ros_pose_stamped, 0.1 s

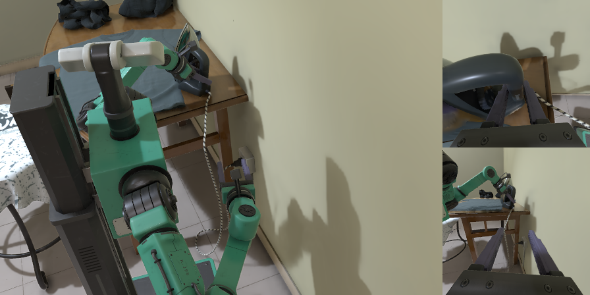R 298 43 791, 12 99 -11, 99 -13 -6, 54. L 327 500 798, 62 35 -70, 25 -94 -24, 30. Camera 114 -929 1661, 13 77 -63, 97 -24 -10
right_pose: {position: {x: 0.2981, y: 0.0427, z: 0.7907}, orientation: {x: -0.571, y: -0.476, z: -0.488, w: 0.457}}
right_gripper: {position: 0.0538}
left_pose: {position: {x: 0.3271, y: 0.5004, z: 0.7978}, orientation: {x: -0.919, y: -0.075, z: -0.352, w: 0.162}}
left_gripper: {position: 0.0301}

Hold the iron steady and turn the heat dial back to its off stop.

right_pose: {position: {x: 0.2983, y: 0.0427, z: 0.7908}, orientation: {x: -0.571, y: -0.476, z: -0.488, w: 0.457}}
left_pose: {position: {x: 0.3329, y: 0.5189, z: 0.7975}, orientation: {x: -0.922, y: -0.022, z: -0.361, w: 0.139}}
left_gripper: {position: 0.0203}
